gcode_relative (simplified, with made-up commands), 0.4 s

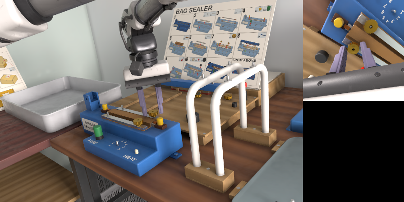R 627 -29 64, 0 0 -100, -65 76 0, 31. Base. Camera 113 -473 328, 71 62 -33, 60 -78 -15

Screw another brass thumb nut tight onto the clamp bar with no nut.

G91 G1 X0.3 Y0.0 Z-0.1 A0.1 B-0.1 C1.5 S13.6
